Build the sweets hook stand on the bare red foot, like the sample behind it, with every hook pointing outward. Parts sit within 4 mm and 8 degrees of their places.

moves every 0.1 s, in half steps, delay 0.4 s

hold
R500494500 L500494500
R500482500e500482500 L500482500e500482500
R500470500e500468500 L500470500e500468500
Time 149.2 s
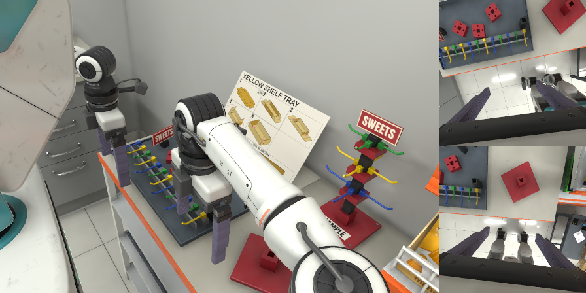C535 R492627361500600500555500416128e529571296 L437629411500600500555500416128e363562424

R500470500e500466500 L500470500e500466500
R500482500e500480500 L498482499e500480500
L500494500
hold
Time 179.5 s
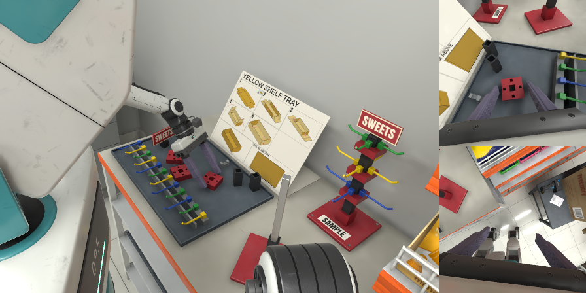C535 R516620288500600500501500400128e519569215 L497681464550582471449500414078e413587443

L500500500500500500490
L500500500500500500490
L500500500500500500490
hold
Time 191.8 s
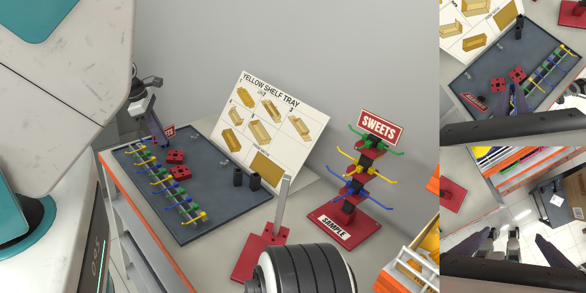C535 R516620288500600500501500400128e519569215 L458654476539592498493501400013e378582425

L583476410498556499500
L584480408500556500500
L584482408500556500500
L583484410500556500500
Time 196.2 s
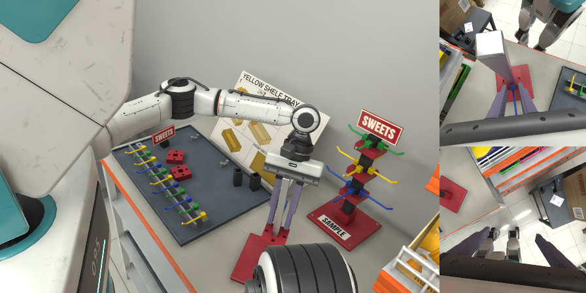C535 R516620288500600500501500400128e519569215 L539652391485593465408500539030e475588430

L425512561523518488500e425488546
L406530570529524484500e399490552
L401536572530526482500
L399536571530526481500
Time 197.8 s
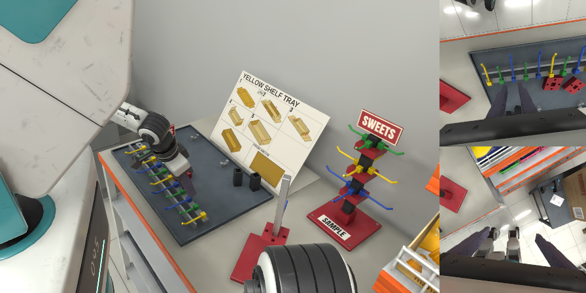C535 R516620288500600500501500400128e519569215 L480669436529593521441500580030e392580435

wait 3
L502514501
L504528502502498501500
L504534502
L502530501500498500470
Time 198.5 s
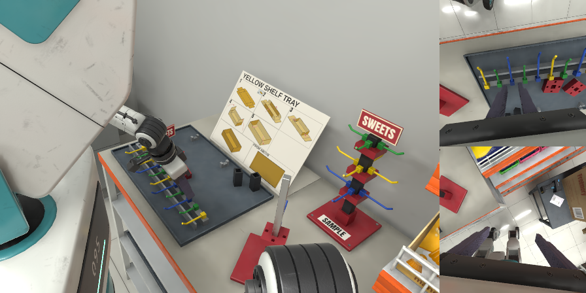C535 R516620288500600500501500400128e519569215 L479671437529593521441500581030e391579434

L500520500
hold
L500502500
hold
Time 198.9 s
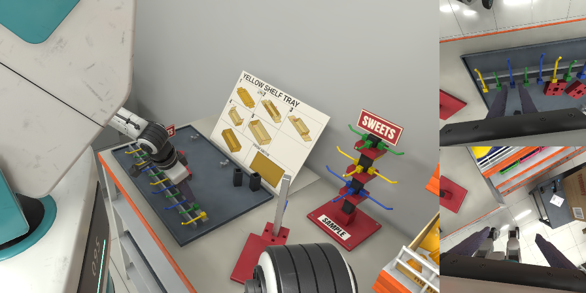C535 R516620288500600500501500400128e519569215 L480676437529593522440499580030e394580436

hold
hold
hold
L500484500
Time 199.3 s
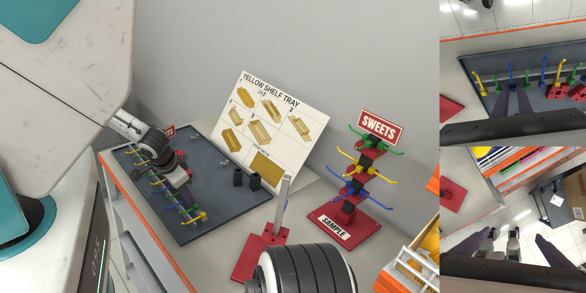C535 R516620288500600500501500400128e519569215 L480679437529593522440500580014e396580437

L502466501
L511452500499490502500e490506498
L526450500499478502500
L554464502497456503500
L575476498497438503500
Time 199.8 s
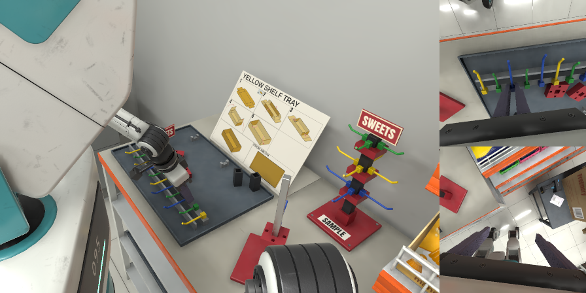C535 R516620288500600500501500400128e519569215 L480676437529593522439500580013e395580437

L587466490497432503500
L589448480497434503500
L586432472497440501500
L582422468498444499500
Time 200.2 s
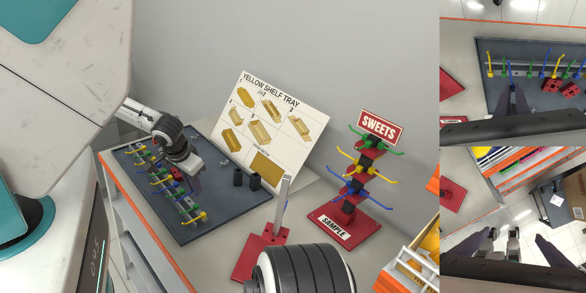C535 R516620288500600500501500400128e519569215 L488667437521594526422500563013e401583439

Re500500500 L579418465498448499500e621478483
L577416459498450499500
L578422451500448500500
L576434442500446500500e617464448
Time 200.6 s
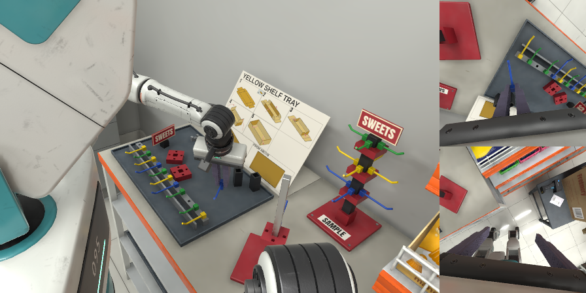C535 R516620288500600500501500400128e519569215 L507655432506595530402500520013e432585445

L575452428500442500500e609446436
L573468418503438499500e604438421
L566490409503438499500e595448413
L560508402503438499500e586474409
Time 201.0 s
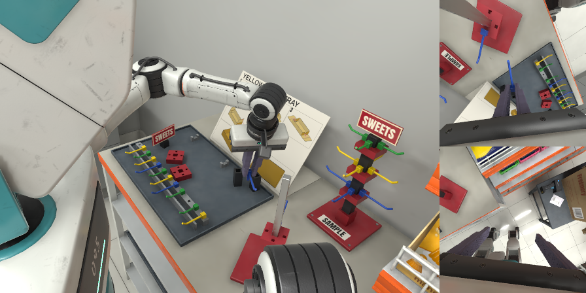C535 R516620288500600500501500400128e519569215 L524638423493596529402499480013e458580439

L555522400504438500500e581502405
L548530401504442502500e570518406
L535530415502450501500
L518526434500458500500
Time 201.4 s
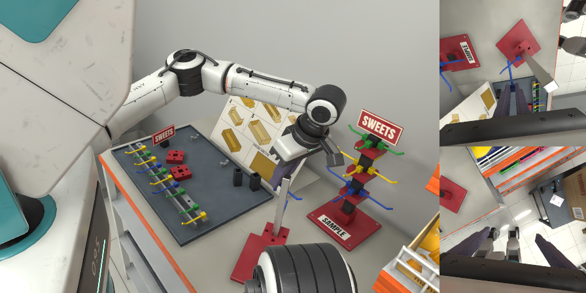C535 R516620288500600500501500400128e519569215 L539632404480595524421499438013e482569423

L490524467500474500500
L469522495500488500500
L468524508
L479526508
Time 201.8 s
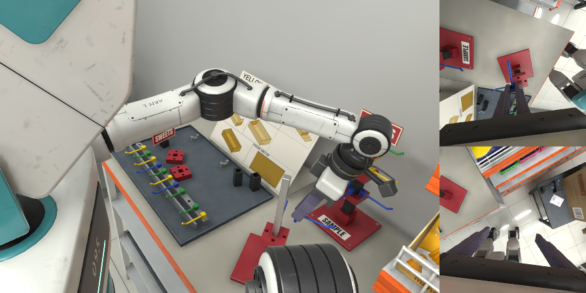C535 R516620288500600500501500400128e519569215 L548638385470594516453500412013e497571403

L491518505
L499508502
hold
hold
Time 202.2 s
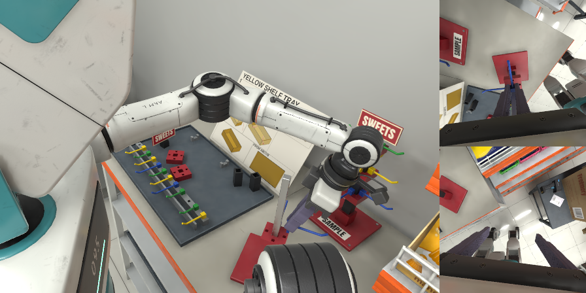C535 R516620288500600500501500400128e519569215 L543643383469594514461500408013e497574405

hold
hold
L500500500500498500500
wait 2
L500502500
L498506499499500502500
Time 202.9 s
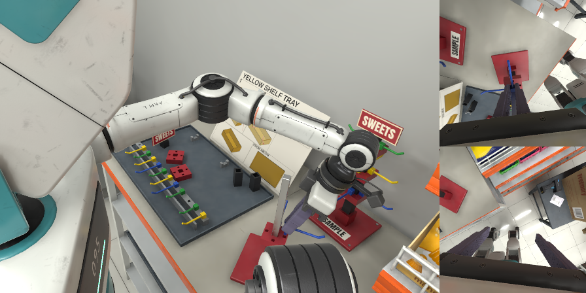C535 R516620288500600500501500400128e519569215 L542645383469594514461500408013e496575407

L498510499
L500512500
L500512500
L500510500
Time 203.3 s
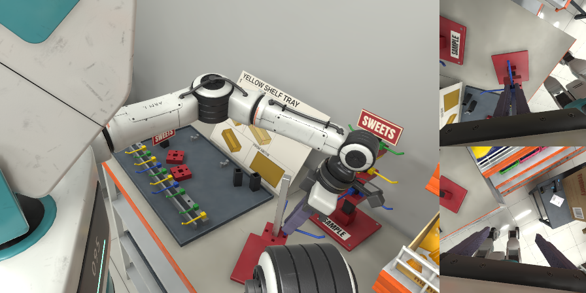C535 R516620288500600500501500400128e519569215 L542646383468594513462500408013e496575407

L500510500
L500512500
L500512500
L500512500
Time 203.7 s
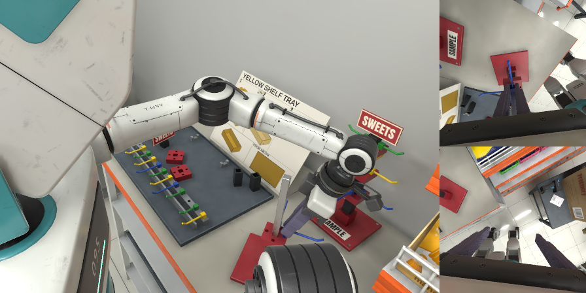C535 R516620288500600500501500400128e519569215 L542648383468594513462500408013e496577406

L502512501
L503510499500500500517
hold
L500502500
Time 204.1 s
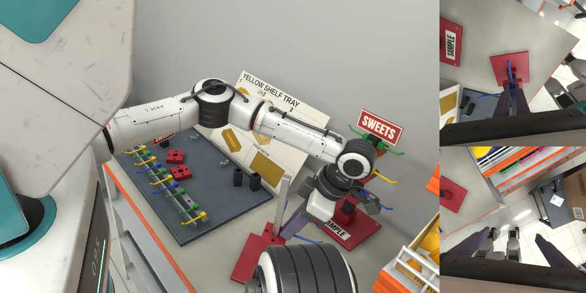C535 R516620288500600500501500400128e519569215 L542650383468594513462500408013e496578406

hold
hold
hold
hold
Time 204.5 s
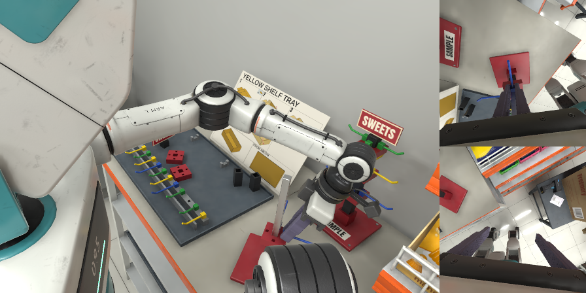C535 R516620288500600500501500400128e519569215 L542652383467594513462500408015e497579406

L500500500
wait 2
L505482498
L511466500498496499500e501476494
L516462524498488495500e492476509
L513470556498478490500e478486534
L505484587497468488500e459490558
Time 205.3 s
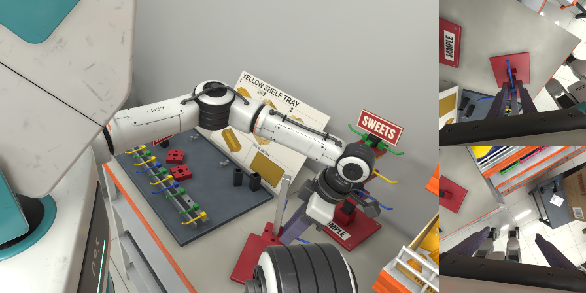C535 R516620288500600500501500400128e519569215 L542652383468594513462500408030e497579406

L492498608496460483500
L465508609496458483500
L441512601499460482500
L421516590501464483500
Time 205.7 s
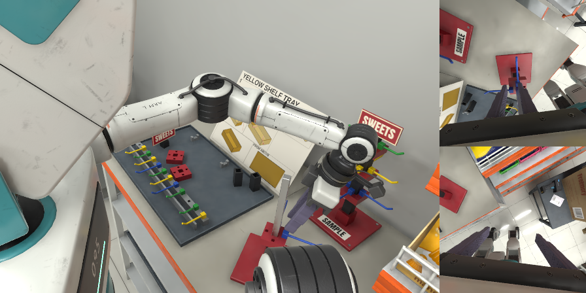C535 R516620288500600500501500400128e519569215 L545645389470595509470500405030e495575409

L409518582502466486500
L404518576501468487500
L399518571501470487500
L397520571503472488500
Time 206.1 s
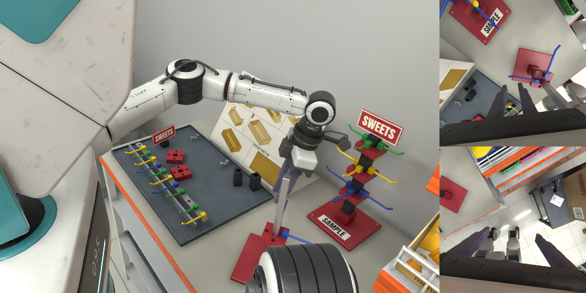C535 R516620288500600500501500400128e519569215 L538646412481598500500500400030e477575428

L395522570506474487500
L397522571506476487500
L397522571506476485500
L399524571507480484500e363532473
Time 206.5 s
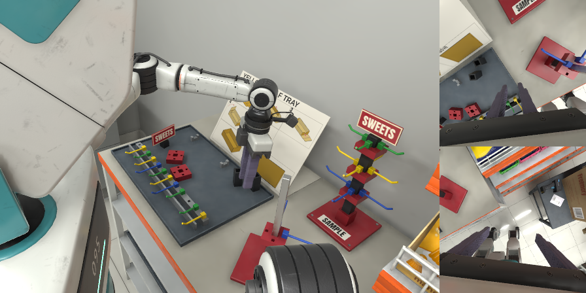C535 R516620288500600500501500400128e519569214 L517650428493600498525500403030e448579443

L399524571509482484500e366536461
L401526572510484482500e376534448
L400526574512486483500e381530437
L400526574512490481500e392524428
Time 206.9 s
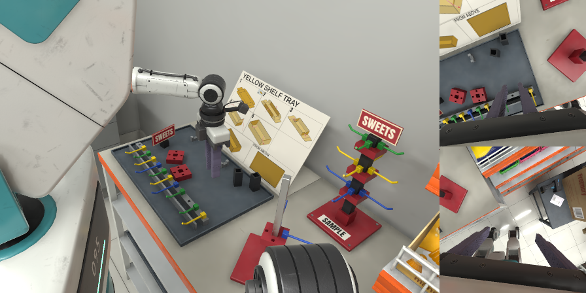C535 R516620288500600500501500400128e519569215 L495655443505600502542500409030e416585444

L400526574512490481500e405526423
L408528571512490481500e422528424
L421532561514492484500
L447532542508496491500
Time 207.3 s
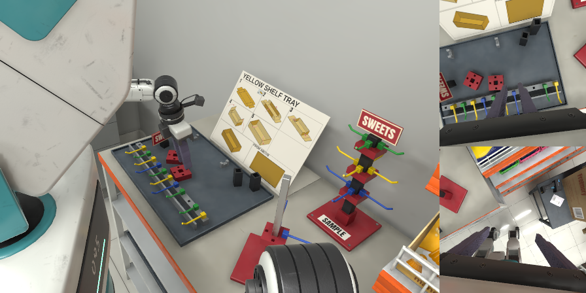C535 R516620288500600500501500400128e519569214 L473660459518598511553500415030e388592433

L474530519504498495500
L492520508
L497510503
hold
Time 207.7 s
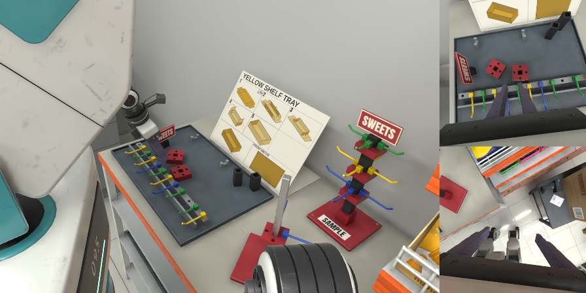C535 R516620288500600500501500400128e519569215 L453666474530593521559500419030e371598417

hold
L501500498
hold
hold
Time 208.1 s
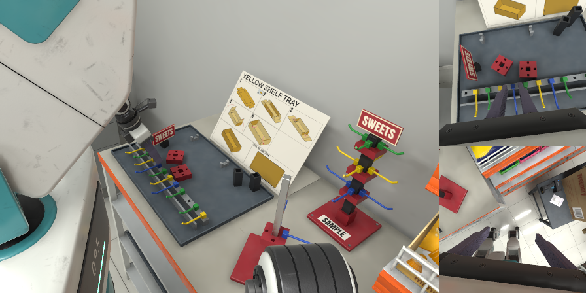C535 R516620288500600500501500400128e519569215 L449671477532592523559500419030e370599414

hold
L502514501
L504528502
L504534502e505514502
L500530500500500500470
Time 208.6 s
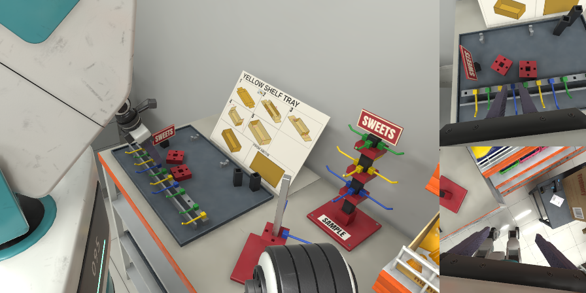C535 R516620288500600500501500400128e519569215 L449671477532592523559500419030e370599414

L500518500
L500508500
hold
L500502500
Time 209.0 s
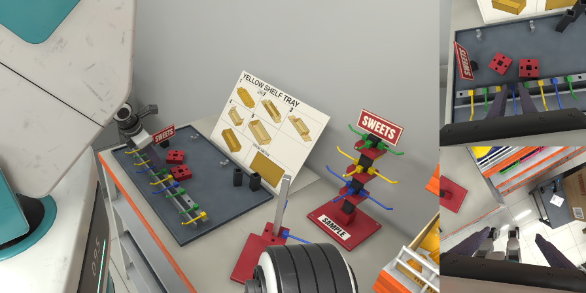C535 R516620288500600500501500400128e519569215 L450677477532592523559500419030e371601415

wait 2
L500484500
L501466498
L513450486500498500500
L526442470e496490498
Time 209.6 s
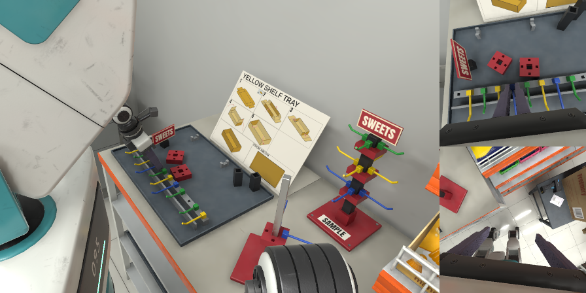C535 R516620288500600500501500400128e519569215 L450678477532592523559500419013e371601415

L548446445500496500500e504494506
L569454423500492500500e513492519
L581458411500492500500e526496531
L582460407500492500500e540494544
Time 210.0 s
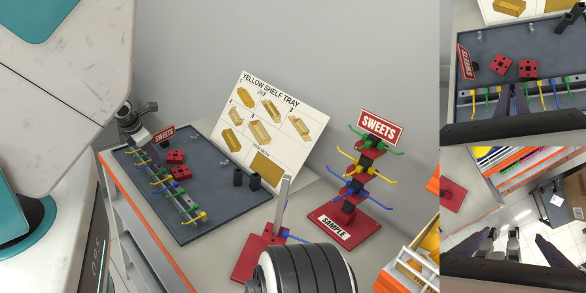C535 R516620288500600500501500400128e519569215 L451672476532592523560500420013e370599415

L581464405498490499500e555492555
L582468403498490499500e574490565
L584468404498488499500e594480574
L581470405498486499500e620470575
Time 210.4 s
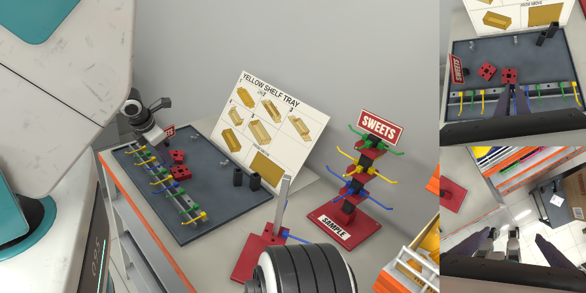C535 R516620288500600500501500400128e519569215 L464661460530592526563501423013e373598419

L580472402498484499500
L581474400498484499500
L581476400497484501500
L579478399497482501500
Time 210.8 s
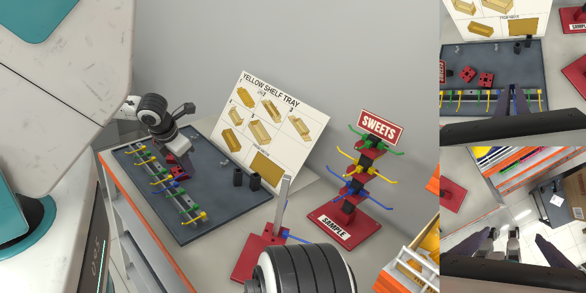C535 R516620288500600500501500400128e519569215 L482654440528592528569501428013e389595433

L580478397498480499500
L580478397498480499500e671444453
L580480397496482498500e651450435
L577480398496482498500
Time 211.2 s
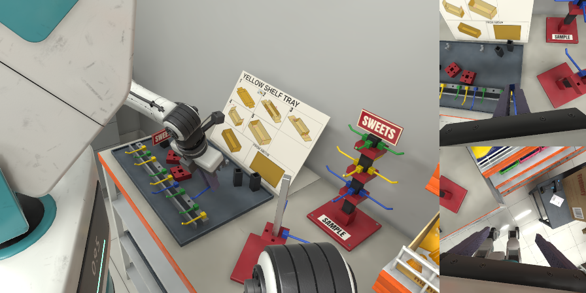C535 R516620288500600500501500400128e519569215 L500648418524592531578501437013e425582445

L573482403496482498500
L566486415498484499500
L554496447498490499500
L538506477498494499500
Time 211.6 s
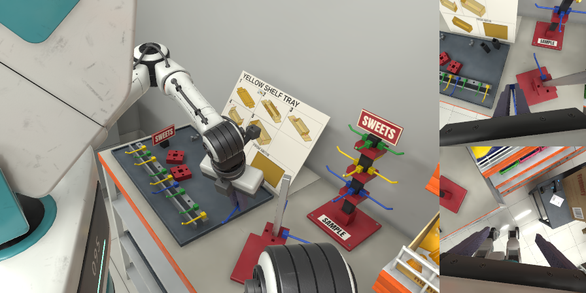C535 R516620288500600500501500400128e519569215 L517643397519592534586501449013e463570436

L522520501
L509526508
L503520508
L500510504
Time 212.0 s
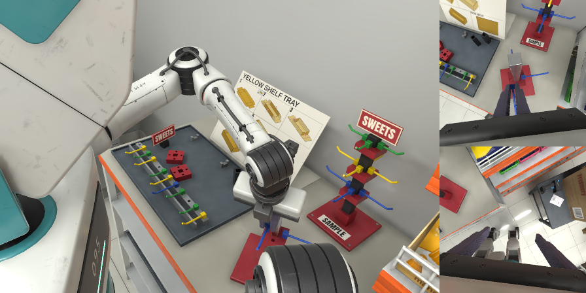C535 R516620288500600500501500400128e519569215 L532640379514593535592501460013e484567420

hold
hold
hold
hold
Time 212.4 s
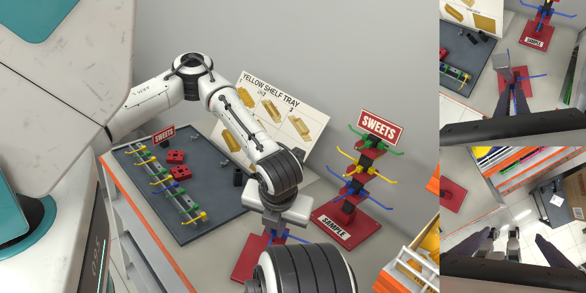C535 R516620288500600500501500400128e519569215 L535645380514593535592500461013e485569419

hold
L501502498
L501508498500498500500
L501510498e504498495
L500512500
L500512500498500499500
L500512500
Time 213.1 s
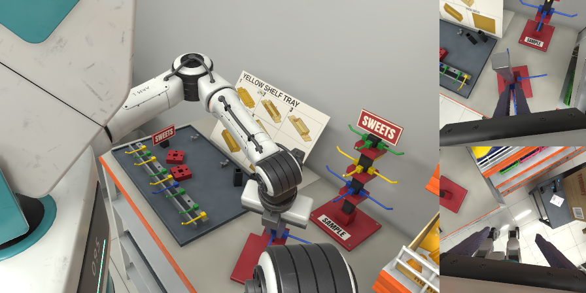C535 R516620288500600500501500400128e519569215 L535646380514593534592500461013e485569419

L500510500
L500512500
L500512500
L499510502
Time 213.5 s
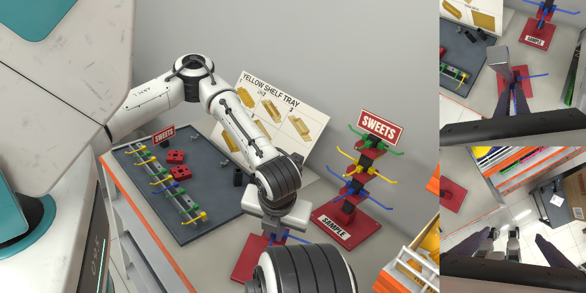C535 R516620288500600500501500400128e519569215 L535648380514593534592500462013e486570419

L499510502
L499510502500500500517
hold
hold
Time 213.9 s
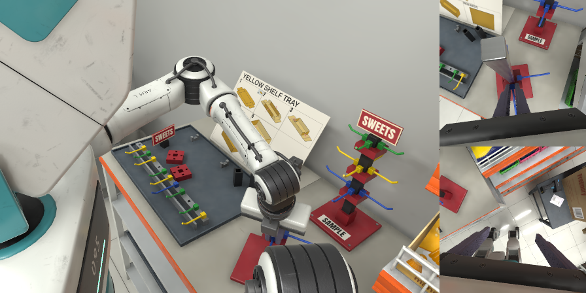C535 R516620288500600500501500400128e519569215 L535651380514593534592500462013e486571419

hold
hold
hold
hold
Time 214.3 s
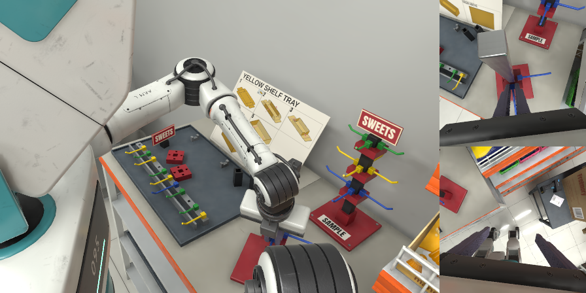C535 R516620288500600500501500400128e519569215 L534652380514593534593500462013e486572419

hold
L498484495
L492470492
L477470507500504500500
L460482531502510501500
L441502559502514501500e431498562
